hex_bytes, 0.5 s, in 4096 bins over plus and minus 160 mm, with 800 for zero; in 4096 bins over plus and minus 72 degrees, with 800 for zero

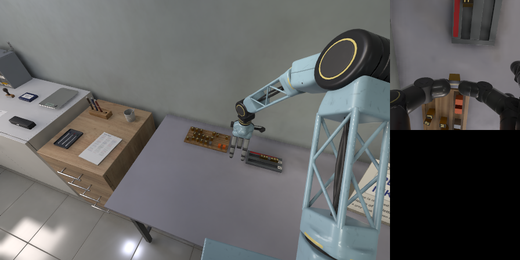R 253 806 675, 7 99 10, -32 12 -94, 10, tips 0 -19 158, 30 95 176, 0 15 160, -30 95 176. Camera 1646, 0 72 69, 100 0 0

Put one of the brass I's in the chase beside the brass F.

C8C89893484280F7FDFFF800800800800800800800800800800800800
